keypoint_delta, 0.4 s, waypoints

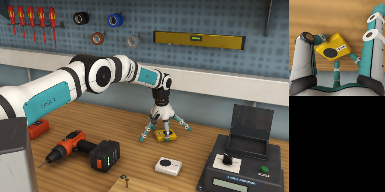R 85 602 1088, 7 99 13, -22 -11 97, 87, tips 0 -51 147, 108 -35 133, 30 41 147, -30 42 147, -113 -37 129. Camera 629, 0 37 93, 100 0 0

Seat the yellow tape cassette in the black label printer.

R498507500502498505505500497t500502500i505499496m500500500r501498500l500500500
